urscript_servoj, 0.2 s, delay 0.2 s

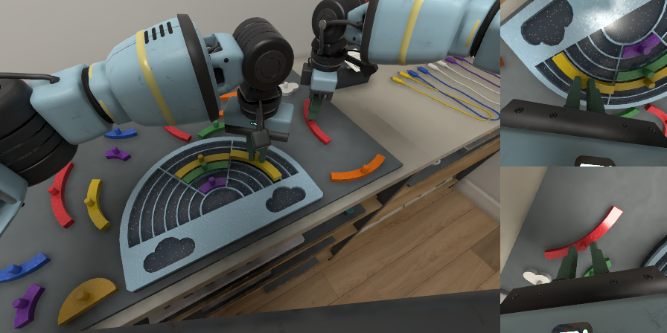R joints 131 24 -115 65 -71 78 -37, 640 -202 51, 1 0 -100, -96 28 -1, 24. L joints 115 4 -84 81 86 -95 -121, 499 -47 60, 0 0 -100, 31 95 0, 11. Torso joints 386. Base. Head -5 53. Camera 196 -6 421, 60 -5 -79, -9 -100 0
servoj([2.2890, 0.4114, -1.9993, 1.1329, -1.2433, 1.3550, -0.6450]) # right
rq_move(199) # right
servoj([2.0098, 0.0684, -1.4581, 1.4222, 1.4975, -1.6665, -2.1059]) # left
rq_move(229) # left
set_torso([0.386])
set_base([0.000, 0.000, 0.0000])
set_head([-0.0855, 0.9186])

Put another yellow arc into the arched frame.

servoj([2.2622, 0.4134, -2.0012, 1.1336, -1.2550, 1.3288, -0.6441]) # right
rq_move(255) # right
servoj([1.9885, 0.0687, -1.4699, 1.4221, 1.4794, -1.6499, -2.1072]) # left
rq_move(199) # left
set_base([0.000, 0.000, 0.0001])
